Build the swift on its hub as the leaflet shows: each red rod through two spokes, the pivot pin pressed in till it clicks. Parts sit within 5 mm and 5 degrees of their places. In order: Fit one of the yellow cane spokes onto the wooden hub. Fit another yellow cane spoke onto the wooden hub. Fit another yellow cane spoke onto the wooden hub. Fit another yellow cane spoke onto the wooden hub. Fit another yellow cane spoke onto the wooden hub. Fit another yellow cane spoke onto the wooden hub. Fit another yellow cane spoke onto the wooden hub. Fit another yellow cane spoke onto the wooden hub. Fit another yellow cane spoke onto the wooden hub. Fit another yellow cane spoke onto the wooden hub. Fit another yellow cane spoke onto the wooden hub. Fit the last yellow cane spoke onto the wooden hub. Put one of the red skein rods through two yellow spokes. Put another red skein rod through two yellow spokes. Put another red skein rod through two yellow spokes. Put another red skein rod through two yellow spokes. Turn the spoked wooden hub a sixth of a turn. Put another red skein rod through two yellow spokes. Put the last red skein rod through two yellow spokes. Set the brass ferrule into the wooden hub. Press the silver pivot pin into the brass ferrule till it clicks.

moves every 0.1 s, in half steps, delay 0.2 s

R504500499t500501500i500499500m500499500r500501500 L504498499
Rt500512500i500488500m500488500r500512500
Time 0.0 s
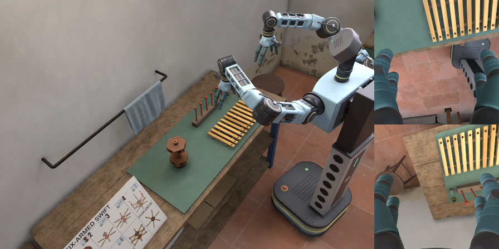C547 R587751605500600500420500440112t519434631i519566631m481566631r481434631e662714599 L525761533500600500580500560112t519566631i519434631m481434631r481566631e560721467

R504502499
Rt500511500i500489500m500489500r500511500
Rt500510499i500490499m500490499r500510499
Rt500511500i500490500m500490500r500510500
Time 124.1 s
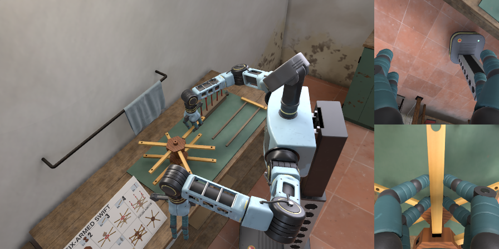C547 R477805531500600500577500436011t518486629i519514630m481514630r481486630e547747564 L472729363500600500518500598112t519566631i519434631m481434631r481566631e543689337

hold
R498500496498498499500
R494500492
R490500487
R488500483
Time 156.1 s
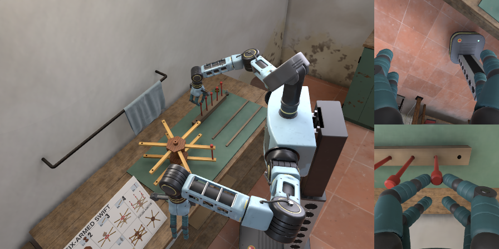C547 R485808586495600507435502424014t519485631i519515631m481515631r481486631e562733574 L473729363500600500518500598112t519566631i519434631m481434631r481566631e543689337

R501498498t500506497i500489495m500492496r500508496
R501482498i500490496
R501460498t500507498i500490496m500494498r500506498
R503430497
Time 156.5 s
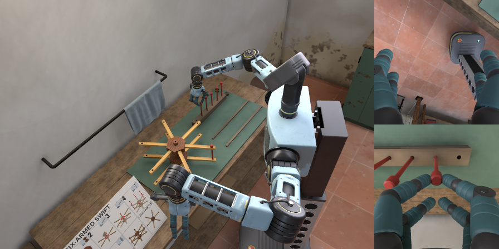C547 R485808586495600507435502424011t519486630i519514631m481509628r481492628e562734574 L473729363500600500518500598112t519566631i519434631m481434631r481566631e543689337

R502404494e511468506
R501388483i500489496m500496499r500504499
R498386467t500508497i500487495m500495498r500505498
R496394442t500509496m500494497r500506497
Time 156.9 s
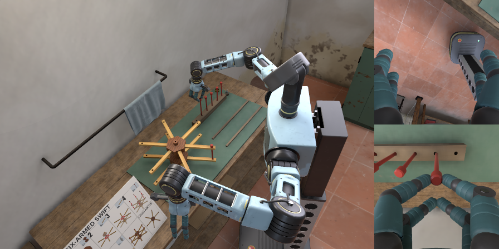C547 R485797586494600507435502424011t519486631i519514631m481507628r481494628e564731575 L473729363500600500518500598112t519566631i519434631m481434631r481566631e543689337

R492402421498500499500t500510496i500486494m500493497r500507497
R491408407
R489410400t500509497i500485494
R488414395
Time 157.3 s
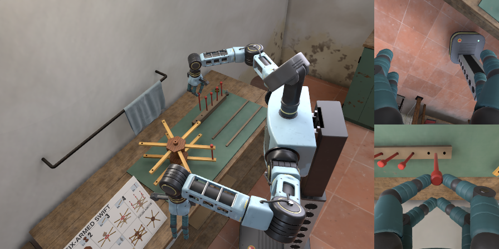C547 R484780576494600507435501424011t519487630i519514631m481506628r481494628e564726576 L473729363500600500518500598112t519566631i519434631m481434631r481566631e543689337

R489422390496500499500
R487444383e453480482
R488464382e450482479
R490484396
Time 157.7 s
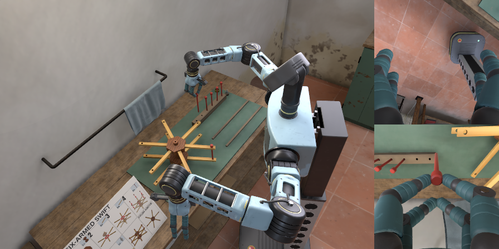C547 R482766559494600506435501424011t519487630i519514631m481506628r481494628e559723574 L473729363500600500518500598112t519566631i519434631m481434631r481566631e543689337

R492496421
R497502453
hold
R504500493
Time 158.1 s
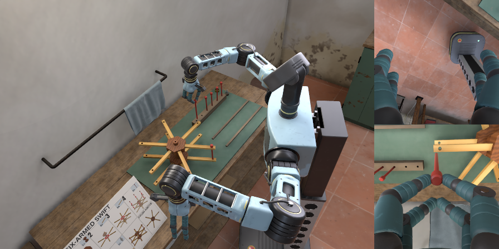C547 R480763543495600505435501424011t519487630i519514631m481506628r481494628e552721571 L472729362500600500518500598112t519566631i519434631m481434631r481566631e543689337

hold
hold
hold
R502514501497500500500
R503528503496500499500
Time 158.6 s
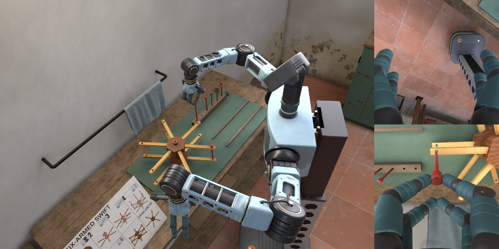C547 R480763541495600505435500424011t519487630i519514631m481506628r481494628e551721571 L473729363500600500518500598112t519566631i519434631m481434631r481566631e543689337

R503534503
R503534503
R502542501
R503558500
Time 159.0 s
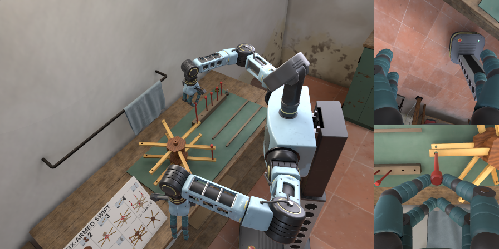C547 R480767541495600503435499424011t519487630i519514631m481506628r481494628e552722571 L473729363500600500518500598112t519566631i519434631m481434631r481566631e543689337

R503584500
R503604500
R502608501
R502594501e497524497
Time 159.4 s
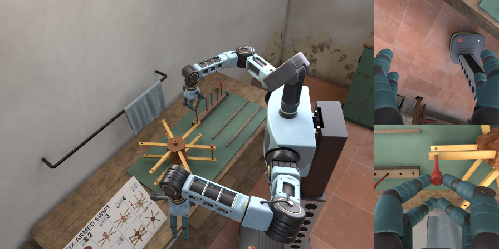C547 R480776541496600503435499424011t519487630i519514631m481506628r481494628e552725571 L473729363500600500518500598112t519566631i519434631m481434631r481566631e543689337

R503562500
hold
hold
hold
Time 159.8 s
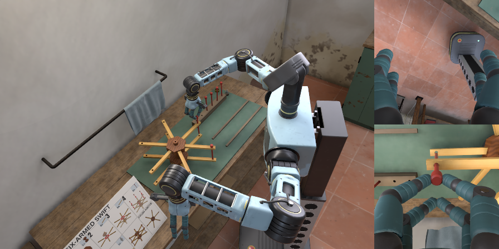C547 R479792541496600503435500424011t519487630i519514631m481506628r481494628e552730571 L472729363500600500518500598112t519566631i519434631m481434631r481566631e543689337

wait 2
R502500501
R502502501
R502506501
R502510501
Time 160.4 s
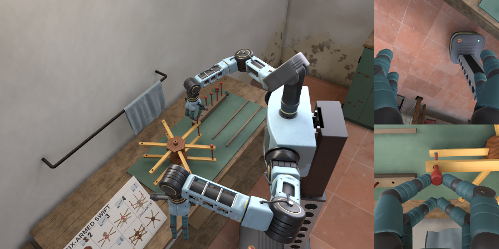C547 R480793541495600503435499424011t519487630i519514631m481506628r481494628e552730571 L472729363500600500518500598112t519566631i519434631m481434631r481566631e543689337

R503516500
R503522500
R503528500
R503528500500498503500
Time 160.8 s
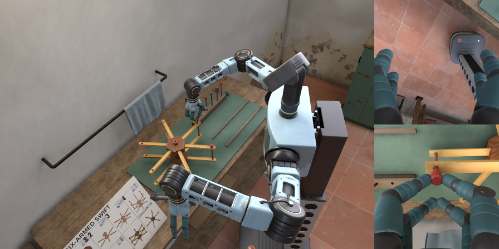C547 R480795541496600503435499424011t519487630i519514631m481506628r481494628e552731571 L473729363500600500518500598112t519566631i519434631m481434631r481566631e543689337

R504524495503492505500
R510516490505484507500
R519510480506478505500
R532504467505474504500
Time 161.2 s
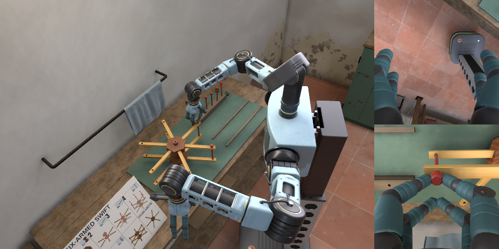C547 R480800541494600504437499422011t519487630i519514631m481506628r481494628e552732571 L472729363500600500518500598112t519566631i519434631m481434631r481566631e543689337

R546502447504474501500
R558500429504474498500
R555500421503478497500
R546498422501482496500
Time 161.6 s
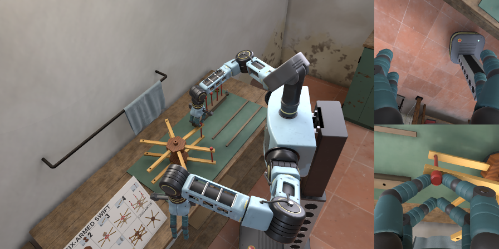C547 R485801535491599506449501414010t518487631i519513631m481506628r481494628e554732571 L473729363500600500518500598112t519566631i519434631m481434631r481566631e543689337

R538500425501486496500e476502488
R534500427501486496500e472500487
R527500426500488497500e462502480
R520500426500488497500e456506474
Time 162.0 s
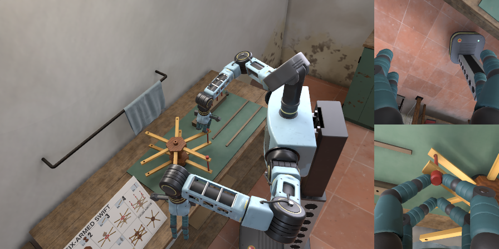C547 R492801522493600507458503409010t518487631i519513631m481506628r481494628e552733571 L473729363500600500518500598112t519566631i519434631m481434631r481566631e543689337

R515498425500488497500e453504472
R512498422500486497500
R506498411498482496500
R501500405498478496500
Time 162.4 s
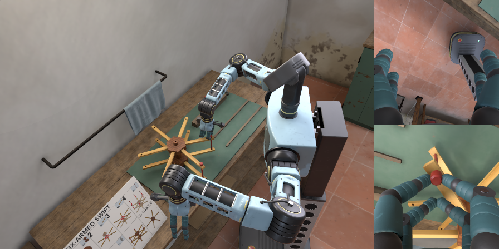C547 R495801510494600507465504407010t518487631i519513631m481506628r481494628e546734567 L473729363500600500518500598112t519566631i519434631m481434631r481566631e543689337

R495500418498476496500
R494500438500476497500
R495498465498482499500
R499498486497490500500
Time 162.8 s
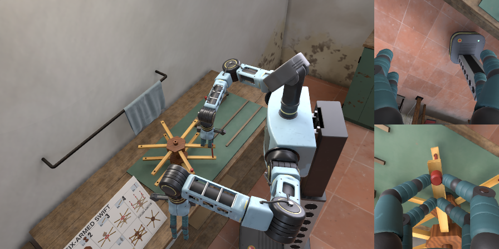C547 R495801495496600506477505403010t518487631i519513631m481506628r481494628e536735559 L472729362500600500518500598112t519566631i519434631m481434631r481566631e543689337

R502498504493496502500
R506498515489500504500
R506498515490500502500
hold
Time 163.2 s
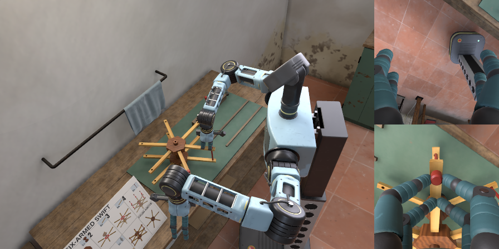C547 R495801493495600503482503402010t518487631i519513631m481506628r481494628e533736557 L472729362500600500518500598112t519566631i519434631m481434631r481566631e543689337

hold
R502500501
hold
hold
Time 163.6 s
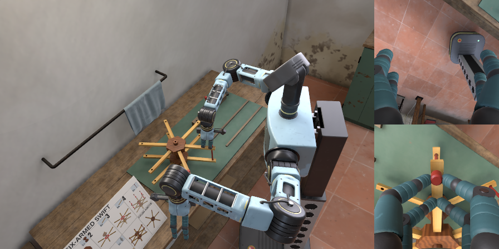C547 R495801494495600500482499402010t518487631i519513631m481506628r481494628e536736560 L473729363500600500518500598112t519566631i519434631m481434631r481566631e543689337

hold
R503500503
R502500504
R503502505
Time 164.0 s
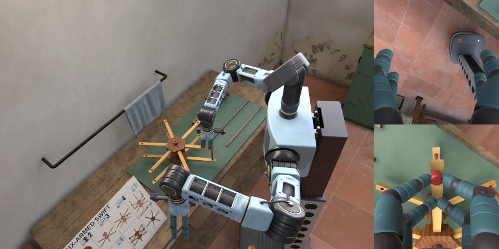C547 R495801494495600500482499402010t518487631i519513631m481506628r481494628e536736560 L473729362500600500518500598112t519566631i519434631m481434631r481566631e543689337

hold
R503500503
hold
hold
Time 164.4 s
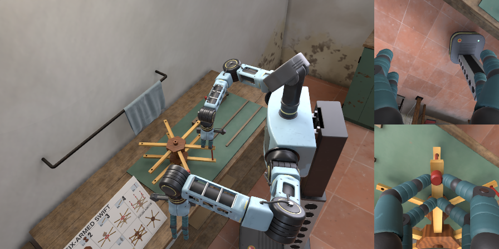C547 R495801495495600500482499402010t518487631i519513631m481506628r481494628e536736560 L472729362500600500518500598112t519566631i519434631m481434631r481566631e543689337

R503500500t500505499i500492498m500497499r500503499
Rt500501500i500501500m500501500r500500501
Rt500498500i500502500m500502500r500498500
R502498501t500496500i500504500m500504500r500496500
R502482501t500495500i500504500m500504500r500495500
R502464507i500503500m500504500r500495500
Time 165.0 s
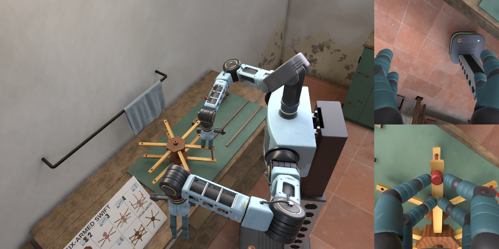C547 R495801494495600500482499402014t518486631i519516631m481508628r481493629e536736560 L472729362500600500518500598112t519566631i519434631m481434631r481566631e543689337

R501452530500504500500m500506502r500493502
R503452559500508500500m500506502r500493502
R502466595500514500500m500506502r500494502
R502482621500518500500r500496501
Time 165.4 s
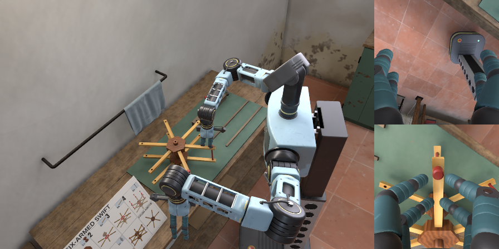C547 R495797496495600500482499402022t518481631i519519631m481512629r481488629e537734561 L472729362500600500518500598112t519566631i519434631m481434631r481566631e543689337

R500494635500520500500m500503501r500497501e585480551
R501502641502520501500r500498500
R501504641502520501500
R501506641502520501500
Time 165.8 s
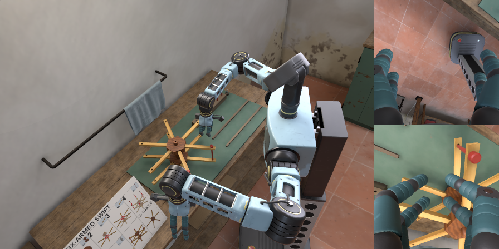C547 R495793513495600500473499404022t518481631i519519631m481518631r481482631e549731569 L473729363500600500518500598112t519566631i519434631m481434631r481566631e543689337

R501506641503522500500m500501500
R501508641503522500500
R501510641503522500500
R501510641502522501500
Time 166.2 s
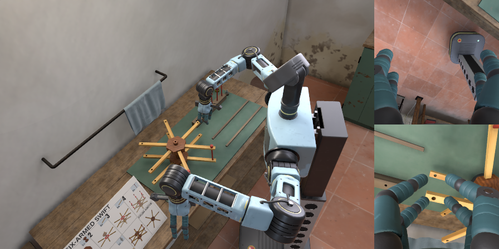C547 R494794536494600501462499407022t518481631i519519631m481519631r481481631e563730575 L473729363500600500518500598112t519566631i519434631m481434631r481566631e543690337

R501510641502522501500e532494505
R501510641502520501500e523494503
R501510641504520501500e512494502
R502514639504520501500
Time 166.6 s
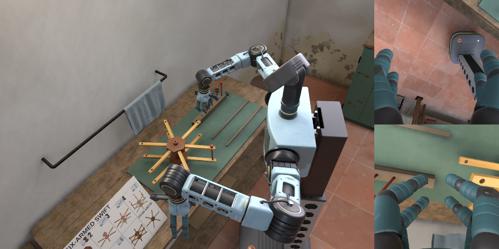C547 R494796560495600502451499413022t518481631i519519631m481519631r481481631e571729577 L473729363500600500518500598112t519566631i519434631m481434631r481566631e543690337

R501518638503520500500
R500520632502518501500
R501520609502514501500
R500518582503510503500
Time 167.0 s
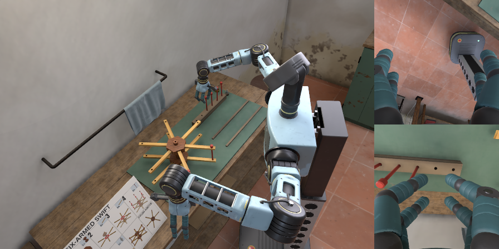C547 R494798583495600503441499419022t518481631i519519631m481519631r481481631e572729577 L473729363500600500518500598112t519566631i519434631m481434631r481566631e543689337

R500512547
hold
R501500506
hold
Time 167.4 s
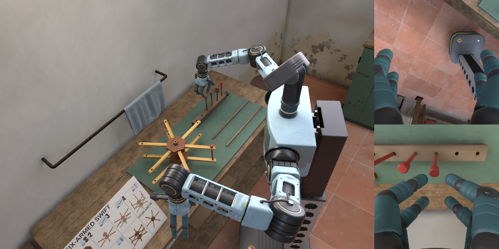C547 R494801599494600504436499423022t518481631i519519631m481519631r481481631e569730576 L473729363500600500518500598112t519566631i519434631m481434631r481566631e543689337

hold
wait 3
R501498496
hold
R501498496
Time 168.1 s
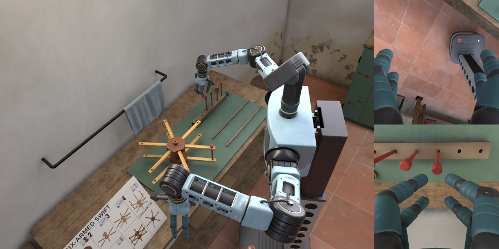C547 R494801600494600504436500423022t518481631i519519631m481519631r481481631e569730576 L473729363500600500518500598112t519566631i519434631m481434631r481566631e543689337

hold
hold
hold
R503516500496502499500
R503534500493502496500
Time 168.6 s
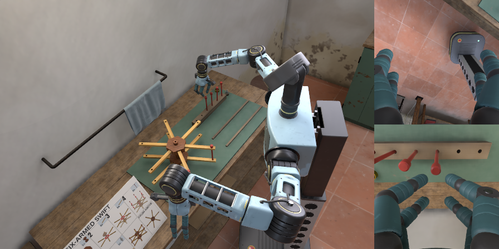C547 R494801599494600504436500423022t518481631i519519631m481519631r481481631e569730576 L473729363500600500518500598112t519566631i519434631m481434631r481566631e543689337

R503542500
R503536500496500499500t500505500i500495500m500495500r500504500
R504522498
R504512498t500505500i500495500r500504500
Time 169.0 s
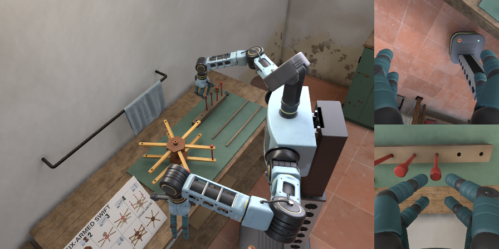C547 R494806599496600501435498424022t518481631i519519631m481519631r481481631e567732576 L473729363500600500518500598112t519566631i519434631m481434631r481566631e543689337

Rt500504500i500495500m500495500r500504500
Rt501500500i500499500r500504500
R501500498t500503499i500495498m500497499r500503499
R501498498t500506497i500490496m500493497r500507497
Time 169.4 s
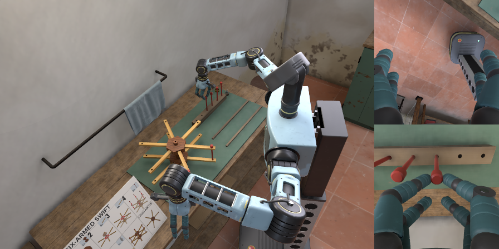C547 R494808599495600501435497424013t519486631i519515632m481514631r481486631e567733576 L473729363500600500518500598112t519566631i519434631m481434631r481566631e543689337

R501482498t500510495i500485493m500488494r500512494
R502458501t500510496
R502426501i500485494r500507497
R500402500
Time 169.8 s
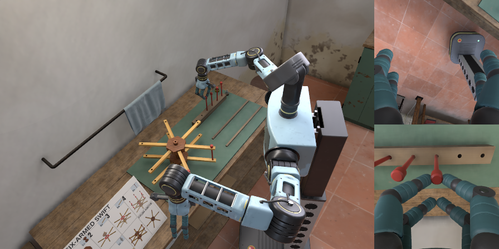C547 R494807599495600501435498424010t519487630i519514631m481506628r481493628e567733576 L472729363500600500518500598112t519566631i519434631m481434631r481566631e543689337

R496388483
R492388462
R486400432501500498500e503474503
R482412408503500500500
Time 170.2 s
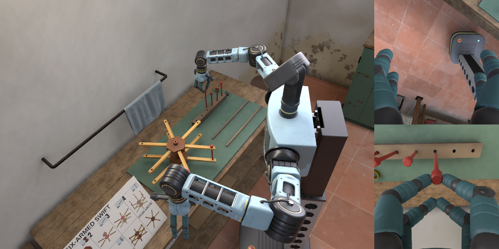C547 R493792598495600501435497424010t519487630i519513631m481506628r481493628e569729576 L473729363500600500518500598112t519566631i519434631m481434631r481566631e543689337

R478422391
R476426384
R476428382
R476430382500500500500
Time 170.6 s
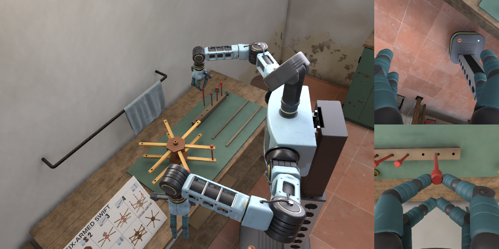C547 R490777584495600502435498424010t519487630i519513631m481506628r481493628e570726577 L473729363500600500518500598112t519566631i519434631m481434631r481566631e543689337

R475436379e452482486
R475446376503500500500e446482484
R473464372e441482480
R475482373
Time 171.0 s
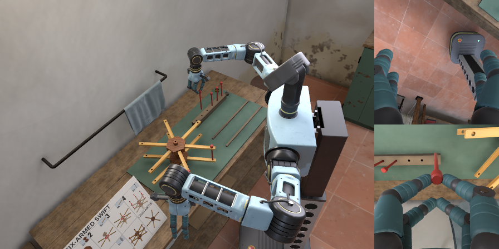C547 R486766564495600503435499424010t519487630i519513631m481506628r481493628e564723576 L473729363500600500518500598112t519566631i519434631m481434631r481566631e543689337

R478494391
R485502418
R493502452
R498502477
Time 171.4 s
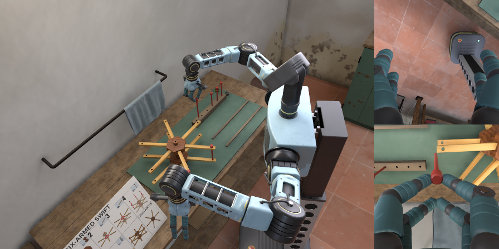C547 R481763545495600505435500424010t519487630i519513631m481506628r481493628e555721572 L472729363500600500518500598112t519566631i519434631m481434631r481566631e543689337

hold
hold
hold
hold
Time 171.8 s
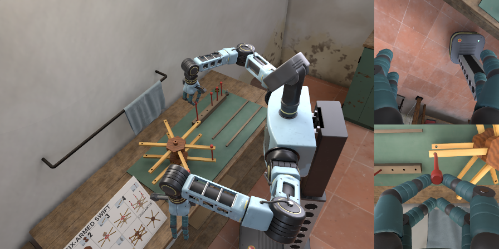C547 R480763540495600504435500424010t519487630i519513631m481506628r481493628e551721571 L473729363500600500518500598112t519566631i519434631m481434631r481566631e543689337

hold
hold
R503498503
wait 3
R502502507497500500500i501485494
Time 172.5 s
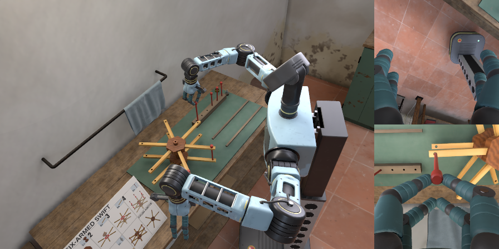C547 R480763541495600504435500424010t519487630i519513631m481506628r481493628e551721571 L473729363500600500518500598112t519566631i519434631m481434631r481566631e543689337

R500506516494500501500
R499508520492500501500
R499510520492500501500
R500514516i501485494
R501518508i501485494
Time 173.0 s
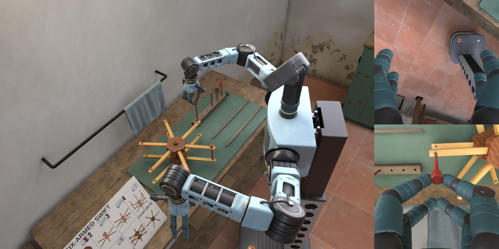C547 R480764542495600502435498424010t519487630i519513631m481506628r481493628e552722571 L473729363500600500518500598112t519566631i519434631m481434631r481566631e543689337

R502522501i501485494
R501526498i501485494
R503540497i501485494
R504558498i501484493
